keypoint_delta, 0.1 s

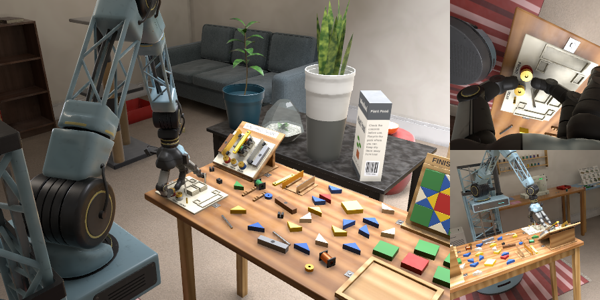R -192 727 1267, 0 100 0, 45 -1 89, 22, tips 0 -24 158, 30 124 157, 0 21 160, -30 125 157. Base. Camera 754, -1 41 91, 100 2 0

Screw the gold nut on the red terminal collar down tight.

R492500509498500495502500503t500500501m500501500r500499500 B500500500
